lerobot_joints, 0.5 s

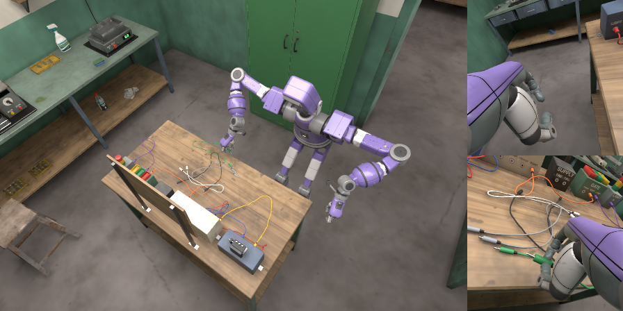R joints 73 107 -82 138 27 -44 93, 342 -382 888, 5 11 -99, 91 -42 0, 0, tips 18 36 105, 19 56 107, 7 45 63, -11 43 56. L joints 86 97 -75 132 48 -51 82, 422 351 943, 10 -22 -97, -91 -42 0, 11, tips 17 -28 106, 18 -66 108, 7 -43 74, -10 -40 66. Torso joints 425. Base. Camera 1166 427 2427, -43 -40 -81, -60 80 -8
{"right_j1.pos": 73.0, "right_j2.pos": 107.1, "right_j3.pos": -81.6, "right_j4.pos": 138.4, "right_j5.pos": 27.1, "right_j6.pos": -43.9, "right_j7.pos": 93.2, "right_grip.pos": 0, "right_thumb_x.pos": 17.7, "right_thumb_y.pos": 36.2, "right_thumb_z.pos": 105.1, "right_index_x.pos": 18.9, "right_index_y.pos": 55.8, "right_index_z.pos": 107.4, "right_middle_x.pos": 6.6, "right_middle_y.pos": 44.8, "right_middle_z.pos": 62.9, "right_ring_x.pos": -10.7, "right_ring_y.pos": 42.8, "right_ring_z.pos": 55.6, "left_j1.pos": 85.9, "left_j2.pos": 97.2, "left_j3.pos": -75.0, "left_j4.pos": 132.3, "left_j5.pos": 48.0, "left_j6.pos": -51.0, "left_j7.pos": 82.2, "left_grip.pos": 12, "left_thumb_x.pos": 17.3, "left_thumb_y.pos": -28.3, "left_thumb_z.pos": 106.1, "left_index_x.pos": 17.5, "left_index_y.pos": -65.8, "left_index_z.pos": 107.6, "left_middle_x.pos": 6.6, "left_middle_y.pos": -43.3, "left_middle_z.pos": 74.2, "left_ring_x.pos": -9.7, "left_ring_y.pos": -40.0, "left_ring_z.pos": 66.1, "t1.pos": 425.5, "forward.pos": 0.0, "left.pos": 0.0, "turn_left.pos": 0.0}

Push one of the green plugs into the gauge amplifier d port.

{"right_j1.pos": 79.9, "right_j2.pos": 107.1, "right_j3.pos": -73.6, "right_j4.pos": 135.7, "right_j5.pos": 43.5, "right_j6.pos": -48.7, "right_j7.pos": 94.5, "right_grip.pos": 0, "right_thumb_x.pos": 20.7, "right_thumb_y.pos": 54.4, "right_thumb_z.pos": 94.1, "right_index_x.pos": 22.7, "right_index_y.pos": 37.7, "right_index_z.pos": 94.5, "right_middle_x.pos": 6.6, "right_middle_y.pos": 44.8, "right_middle_z.pos": 62.8, "right_ring_x.pos": -10.8, "right_ring_y.pos": 42.9, "right_ring_z.pos": 55.5, "left_j1.pos": 85.8, "left_j2.pos": 97.1, "left_j3.pos": -75.2, "left_j4.pos": 132.2, "left_j5.pos": 47.8, "left_j6.pos": -50.9, "left_j7.pos": 82.4, "left_grip.pos": 12, "left_thumb_x.pos": 17.3, "left_thumb_y.pos": -27.7, "left_thumb_z.pos": 106.5, "left_index_x.pos": 17.5, "left_index_y.pos": -65.7, "left_index_z.pos": 107.6, "left_middle_x.pos": 6.6, "left_middle_y.pos": -43.9, "left_middle_z.pos": 73.5, "left_ring_x.pos": -9.7, "left_ring_y.pos": -39.9, "left_ring_z.pos": 65.9, "t1.pos": 426.5, "forward.pos": 0.0, "left.pos": 0.0, "turn_left.pos": 0.0}
